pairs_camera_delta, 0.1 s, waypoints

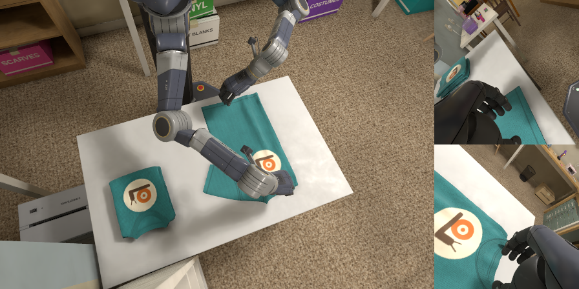R 184 141 858, -5 45 89, 94 -28 20, 41, tips 15 19 124, 21 75 125, 4 75 126, -13 76 122, -28 77 110. L 57 -193 990, -7 39 92, 94 -29 19, 41, tips 15 -19 124, 21 -75 125, 4 -75 126, -13 -75 122, -28 -77 109. Base. Camera 922, 4 -38 -92

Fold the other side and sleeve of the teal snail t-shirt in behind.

R: position x=-26 y=+10 z=+4 rotation rx=-0.2 ry=-0.5 rz=+0.2 grip=+3 thumb thumb_x=+0 thumb_y=-1 thumb_z=+0 index index_x=+0 index_y=+1 index_z=+0 middle middle_x=+0 middle_y=+1 middle_z=+0 ring ring_x=+0 ring_y=+1 ring_z=+0 little little_x=+1 little_y=+2 little_z=+0 | L: position x=-27 y=+12 z=+4 rotation rx=-0.3 ry=-0.6 rz=+0.2 grip=+3 thumb thumb_x=+0 thumb_y=+1 thumb_z=+0 index index_x=+0 index_y=-1 index_z=+0 middle middle_x=+0 middle_y=-1 middle_z=+0 ring ring_x=+0 ring_y=-2 ring_z=+0 little little_x=+0 little_y=-2 little_z=+0 | base forward=+1 left=+0 turn_left=+0.0
